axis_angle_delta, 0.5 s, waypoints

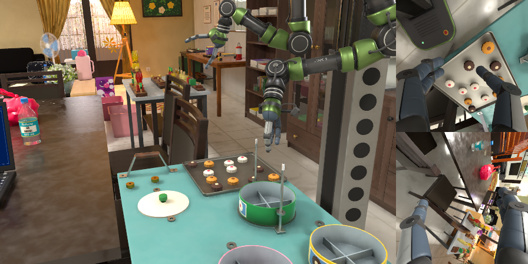R 474 -305 1147, 79 -17 -59, 58 -12 81, 126, tips 0 -75 146, 12 74 147, -12 74 147. L 256 249 896, -1 3 -100, 44 90 2, 59, tips 0 35 145, 12 -41 147, -12 -41 147. Base. Camera 515 1289 1288, -2 -95 -31, -100 3 -3

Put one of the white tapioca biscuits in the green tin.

right position: 0.0 0.0 0.0; rotation: -0.19 0.98 0.10 0.2; index: 0.0 0.0 0.0; middle: 0.0 0.0 0.0
left position: 8.3 -6.9 -2.1; rotation: 0.59 0.80 0.09 11.1; gripper: 3.7; thumb: 0.0 -0.6 0.0; index: 0.0 1.0 0.0; middle: 0.0 1.0 0.0
base: 0.0 0.0 0.0
